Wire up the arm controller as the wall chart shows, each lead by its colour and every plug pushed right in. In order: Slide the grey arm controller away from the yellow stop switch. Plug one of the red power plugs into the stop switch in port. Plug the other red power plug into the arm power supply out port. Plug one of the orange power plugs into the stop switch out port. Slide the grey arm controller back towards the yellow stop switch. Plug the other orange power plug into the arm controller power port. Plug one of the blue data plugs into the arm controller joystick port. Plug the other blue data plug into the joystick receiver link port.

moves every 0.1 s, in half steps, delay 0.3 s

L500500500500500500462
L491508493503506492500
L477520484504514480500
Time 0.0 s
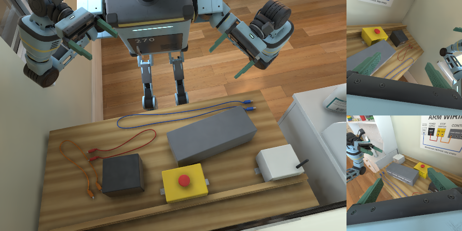C559 R442611376579536450449493414110e359656396 L535634373425544450434462565110e594680427

L459534466504518474500
L442546451504518474500
L433550444504516476500
L429550439502514480500
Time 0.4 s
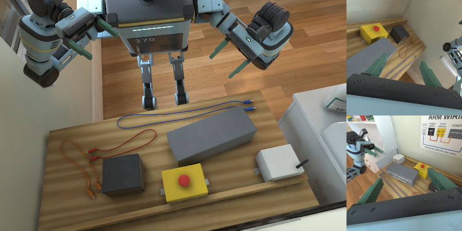C559 R442611376579536450449493414110e359656396 L530638369427554458436468570072e592676422

L429550439499512484500
L429550439499510486500
L429550437499508488500e439502458
L431550440499508488500e437502462
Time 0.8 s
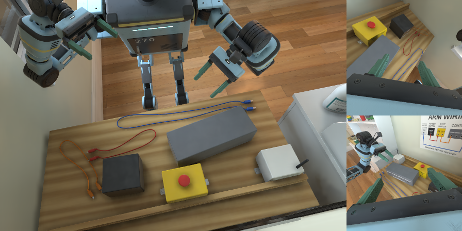C559 R442611376579536450449493414110e359656396 L514649356432566467440476576072e581674411

L429552439499508488500
L429550439499510488500
L431552440497512486500
L433554440497512484500
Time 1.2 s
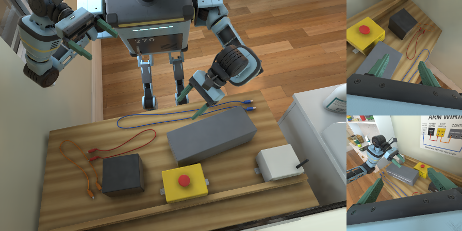C559 R442611376579536450449493414110e359656395 L499661342437572472444482581072e568673402

L435558440498514482500
L439560444496518480500
L452556456494520477500
L469552469492522475500
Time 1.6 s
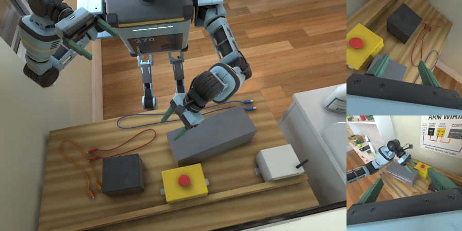C559 R442611376579536450449493414110e359656396 L486671331443579478450488586072e557670397

L484536482494518481500
hold
hold
hold
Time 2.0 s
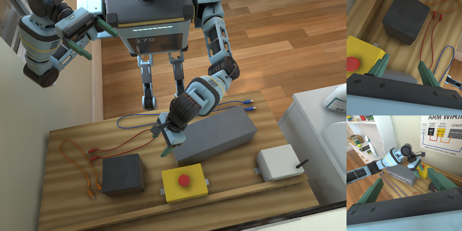C559 R442611376579536450449493414110e359656395 L477683322454587483463499593072e543664392

L498504498
L498522498
L500542500
L502550500
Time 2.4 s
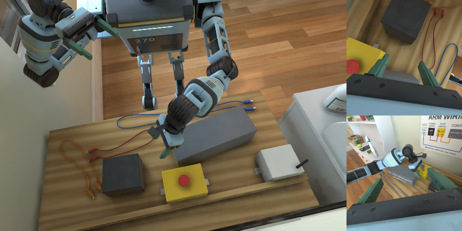C559 R442611376579536450449493414110e359656396 L476684322455588483465500594072e541663391

L502550498
L502548498
L502548500
L506540503
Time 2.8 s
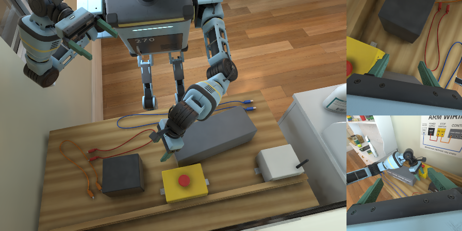C559 R442611376579536450449493414110e359656396 L476693322455588483465500594072e541667392

L512528503
L518512506
L521506510500502500500
L525500516500504500500e523516510
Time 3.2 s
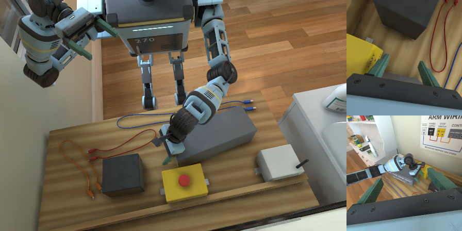C559 R442611376579536450449493414110e359656396 L478703322455588483465500594072e543672394

L528500523500504500500
L536504527500504498500
L544506528502506498500
L548506530502506500500
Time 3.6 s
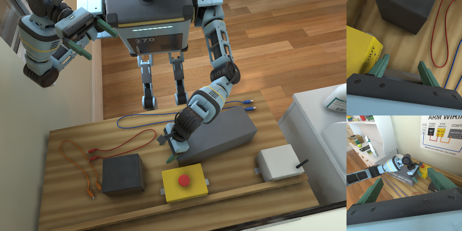C559 R442611376579536450449493414110e359656396 L481702325454587483467500594072e548675396

L551506535502506500500
L553506535502508500500
L549506533502508500500
L546506528502506500500
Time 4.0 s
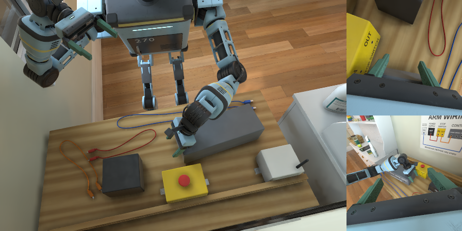C559 R442611376579536450449493414110e359657396 L490702332454588486471501596072e557678400

L542506526502504500500
L540506524502504500500
L536506521502504500500
L527506512
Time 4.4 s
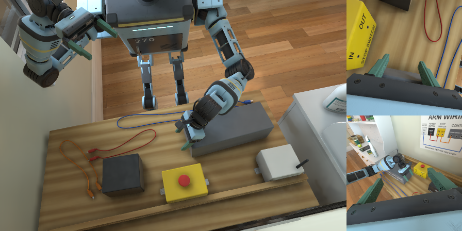C559 R442611376579536450449493414110e359657396 L497702337453588488476501597072e563680403

L516506505
hold
hold
R498466496504512504460 L500484500
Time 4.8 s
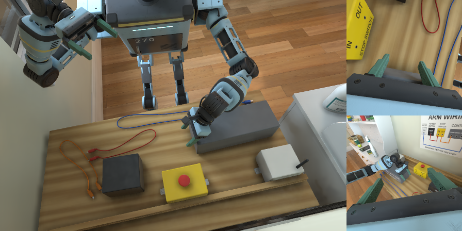C559 R442611376579536450449493414110e359656396 L502702341453588489478501598072e569681407

R495432491505526509460 L492460497
R493428487507532509460 L484438497
R486440481507534509460 L480438496
R480456474509534507465e510420505 L480446496e491482489
R479470470509534507500e495430516 L484458497e483484486
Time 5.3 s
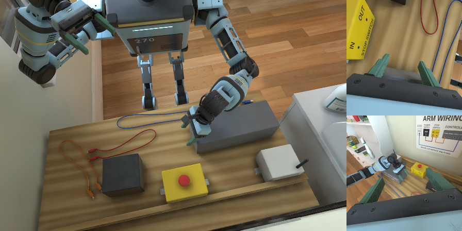C559 R442602375570541442439493421089e362640393 L501697340453588489478500598072e568677404

R475488468507534507500e486446523 L492476499
R471504463508534505500e484458525
R470522457510534505500e480472524
R466534453510534505500e475476528 L500500498
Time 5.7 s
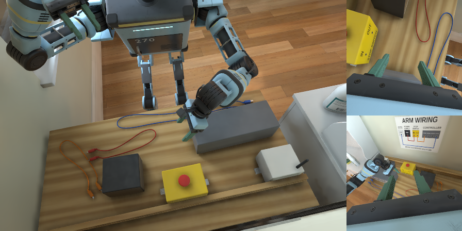C559 R437593369551549429421494439047e362625395 L498686340453588489478500598072e564673401

R464550449510534503500e476492522
R463564446510534501500e483510511
R463576444510532501500
R461584444510532501500
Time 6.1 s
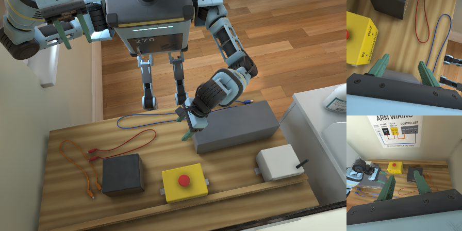C559 R430599359530556422408495461047e357620401 L498686340453588490478500598072e564673400

R463586446508532501500
R464586451506532501500
R466588453506532501500
R468590457506532499500
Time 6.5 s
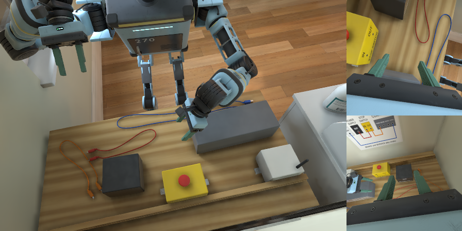C559 R422616347510562422401497485047e355627400 L498686340453588490478500598072e564673400

R469592461506534499500
R471592465506534499500e507530491
R475594468506532499500
R475598470506534499500
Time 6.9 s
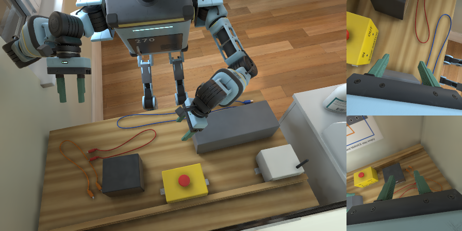C559 R416633337493565424400497507047e354634399 L498686340453588489478500598072e564673400

R476600474506534497500
R480600478504534496500e513536489
R480602482504534496500e515522489
R481600484504534496500e519524488
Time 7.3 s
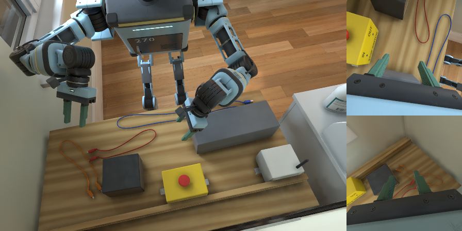C559 R409657329473570433406498535047e357644396 L498686340453588490478500598072e564673401

R483598486502534496500e523532486
R487602491502534496500e523526486
R489604493502534496500e530530485
R488600495502532496500e529536487
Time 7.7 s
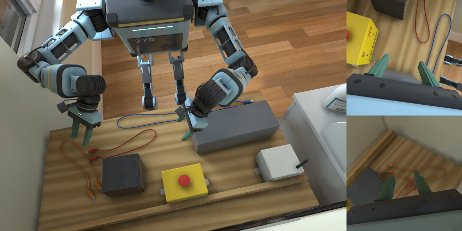C559 R405677325461572443417499556047e360648394 L498685340453588489478500598072e564673401

R490588499502528496500
R494568501502522498500
R498536502500512498500
R500510500
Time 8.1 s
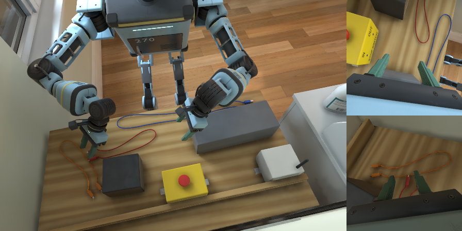C559 R402702323449575458436500577047e368658390 L498686340453588490478500598072e564673400

R500500500500500500500
hold
R500500500500500500484
R502504498500498500500
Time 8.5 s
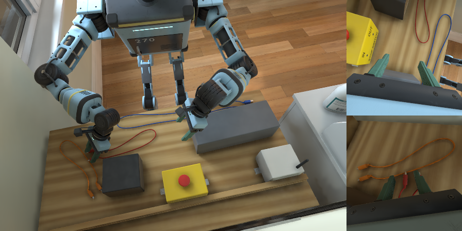C559 R401709323446576462443500582047e369660390 L498686340453588489478500598072e564673400

R502508498500496500500
R502510498500496500500
R502512498500496500500
R504512500500496500500
R504512500500496500500
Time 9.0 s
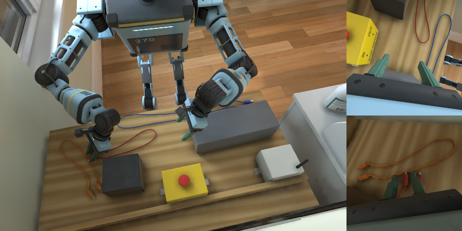C559 R401710323447575461441500581031e369661390 L498686340453588490478500598072e564673400

R502510498
R500510498500498500500
R500510500
R500508500
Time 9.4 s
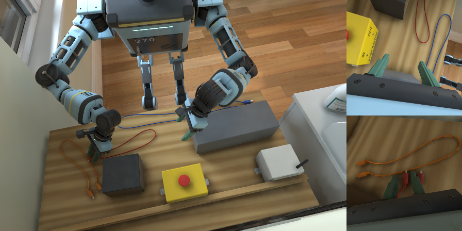C559 R402713323448575460439500579031e369662390 L498686340453588490478500598072e564673400

R500508500
R500508500
R500508500
R500510500
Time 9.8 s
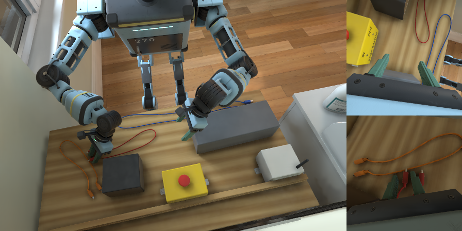C559 R402715323448575460439500579031e369663390 L498686340453588490478500598072e564673400

R500510500
R500500500500500500500
hold
hold
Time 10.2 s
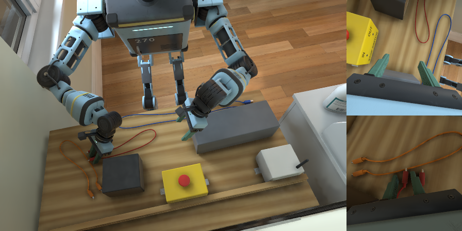C559 R402716323448575459439500579030e370664390 L498685340453588489478500598072e564673400

hold
hold
hold
R500500500502500500470
hold
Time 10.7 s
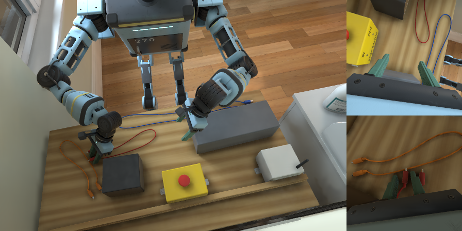C559 R402716323448575459439500579031e370664390 L498686340453588490478500598072e564673400

hold
hold
hold
hold
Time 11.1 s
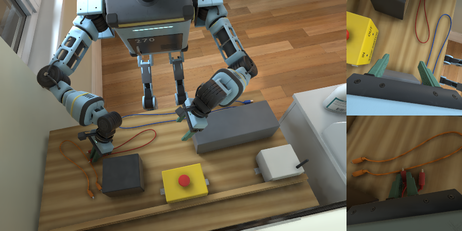C559 R402716323448576460439500579011e370663390 L498686340453588490478500598072e564673400

R511478515496486498500 L511496517500494504500
R524454528492472495500 L523494534497488510500
R539448534491466493500 L536492549497488510500
R558456529493468491500 L541492556497492508500
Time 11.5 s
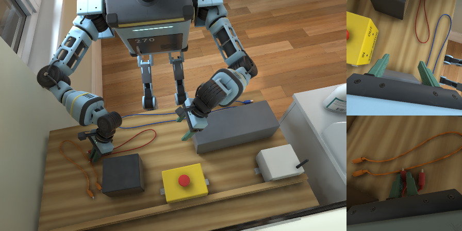C559 R403714324450575457435501576012e368663391 L498685341452587489476500597072e566674402

R578466525495468491500 L541492556499492508500
R595476521495470493500 L537492554499492508500
R603484517495472493500e536496477 L530492543497490508500
R603490515495474493500e547498474 L523494532497490508500
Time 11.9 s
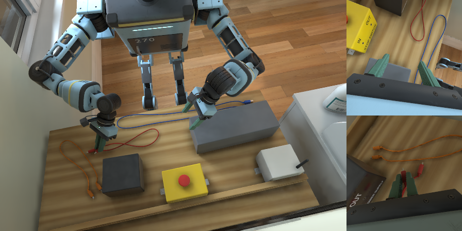C559 R415704331468575442419509557012e363660393 L507683353448583482468500595072e578679411

R603494511497478494500e550504474 L513498517
R606500510497480494500e556510475
R604502507497480494500e564508476
R604504507499480494500e566506478
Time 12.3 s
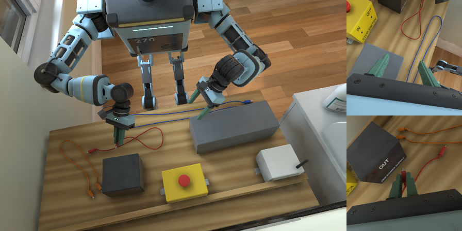C559 R438702335483574434409515540012e373660388 L512682360445580477462500593072e585682419

R604502503499482494500
R604504499497480494500
R605506495497478492500
R605508491497476492500
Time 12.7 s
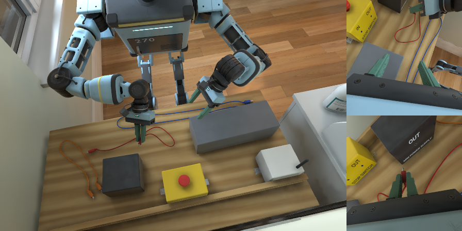C559 R459702336495573432406519528012e384661384 L512682360445580478463500593072e585682419

R606508483497474490500e561504493
R601508473499472490500e553502497
R590508460499470490500e544504500
R575510449499468488500e534504501
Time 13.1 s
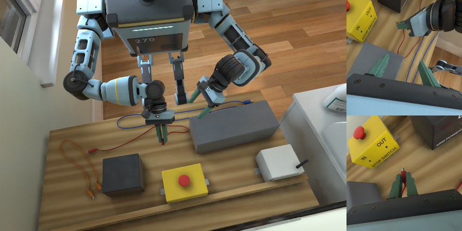C559 R485704334513571431404526509012e402664382 L512682360445581478463500593072e585682419

R553510443499470488500e518504502
R531508445499476490500e510502501
R513504467499486492500
hold
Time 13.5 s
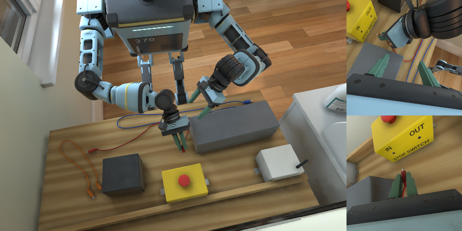C559 R502706324533569436406533487012e411664382 L512682360445580478463500593072e585682419

R496500498
hold
hold
hold
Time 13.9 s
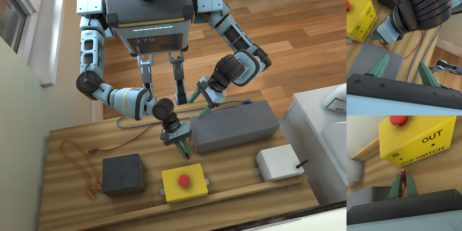C559 R504706320540568438409536481012e411665382 L512682360445580478463500593072e585682419

R500500496
R501500492502500502500
R503498490
R503498490
R501500490
R501498490
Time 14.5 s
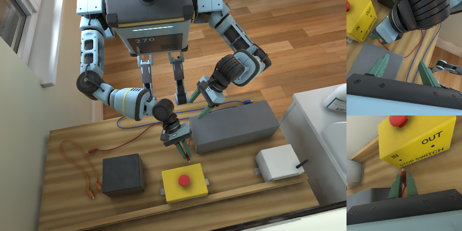C559 R504707319539568439408535481012e412664382 L512682360445580478463500593072e585682419

R501498490
R503500490500500502500
R503500490
R501500488
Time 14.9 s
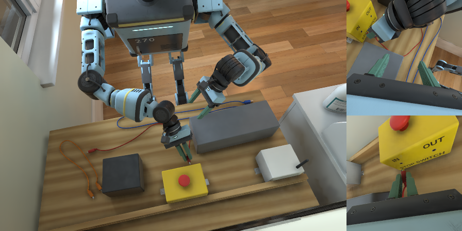C559 R505706316539569439408535481012e413664382 L512682360445580478463500593072e585682419

R501500490
R501500490
R503498490
R503498488
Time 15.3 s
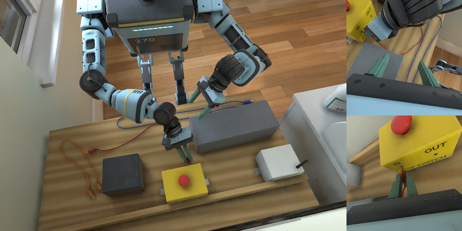C559 R505706314538569439408534481012e415663382 L512682360445580478463500593072e585682419

R499498484
R500498482
R500498480
R500498478
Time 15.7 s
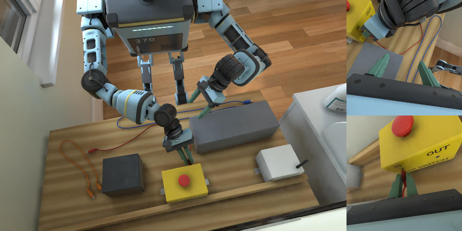C559 R506706313539570439408534481012e417663382 L512682360445580478463500593072e585682419

R500498474
R500498474
R500502498498500500500
R498500498
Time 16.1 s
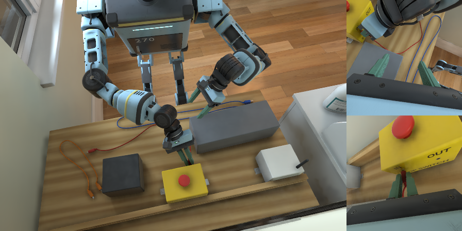C559 R506706312539570440408534481012e418663382 L512682360445580478463500593072e585682419

hold
hold
R498500496498502500500
hold
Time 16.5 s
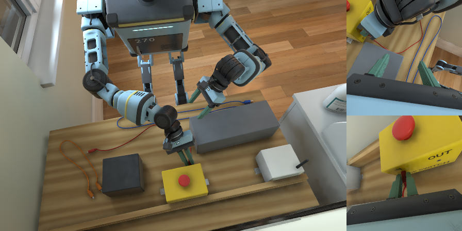C559 R506706311539570440408534481012e418663382 L512682360445580478463500593072e585682419

R498498496498502498513
R496498496
R498500498498500500500
hold
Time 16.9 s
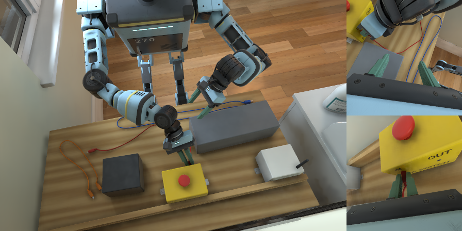C559 R506706311538570440408534481012e418663382 L512682360445580478463500593072e585682419

hold
hold
R496498504500502500500
R478480520500514504500
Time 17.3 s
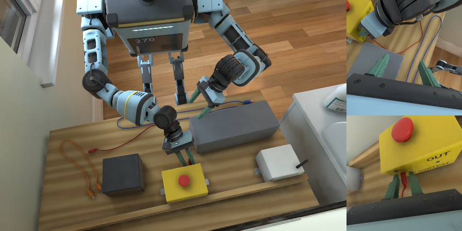C559 R506706311539569439408535481025e418663382 L512682360445580478463500593072e585682419

R457462536499528508500
R436458542497534510500
R420464541499534510500
R406470538499534510500
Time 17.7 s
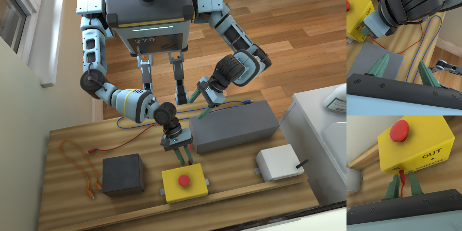C559 R502703314533569436406533488025e416663382 L512682360445580478463500593072e585682419

R397474533499534510500e442478499
R391482528501530510500
R391488526503528510500
R392492522503526508500
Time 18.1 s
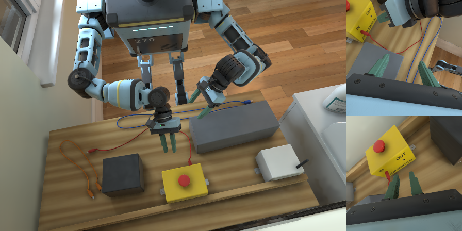C559 R484696322511570429404527511025e406659381 L512682360445580478463500593072e585682419

R392496518501524508500
R388500518501524508500
R388502516503522506500e432492520
R390504514503522506500e434490522
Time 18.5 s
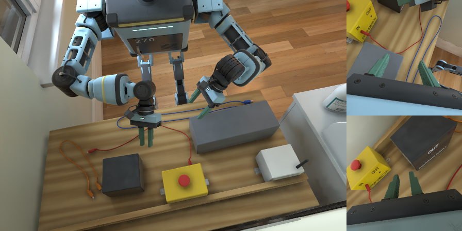C559 R458693328490570430408520533025e388657382 L512682360445580478463500593072e585682419

R390506514503524506521e440494525
R390512514503526508500
R392516512503528508500
R395522511505530509500e458484522
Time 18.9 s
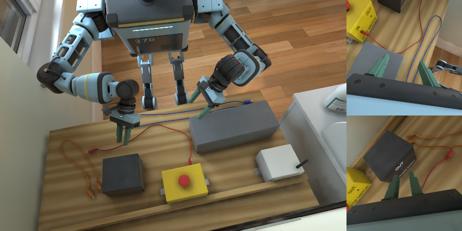C559 R436693331477571433413516546026e376656386 L512682360445580478463500593072e585682419

R401528509505532509500e468482517
R413534504505534509500e483494511
R430542500507536507500e500496500
R448546495507534507500e515494489
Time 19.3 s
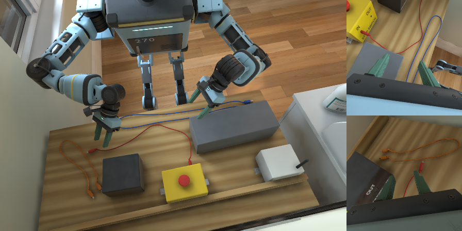C559 R410698333457571444426509567046e363654393 L512682360445580478463500593072e585682419

R466546495507530507500e528498482
R484528497504518504500e523502486
R496508498e509498495
hold
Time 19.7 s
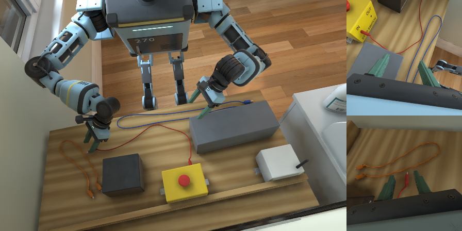C559 R398709333441571461445501584046e365653391 L512682360445580478463500593072e585682419

R500498500500500500500
R502500500500500500483
R504504500
R504508500502500498500
R504510500
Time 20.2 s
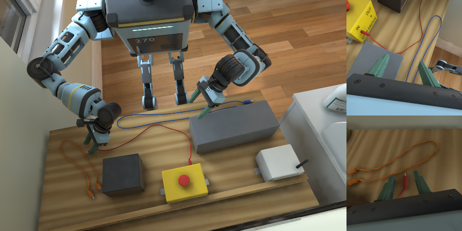C559 R397710332439570463448500585046e366653390 L512682360445580478463500593072e585682419

R504510500502498498500
R504510500
R502510500
R502510500
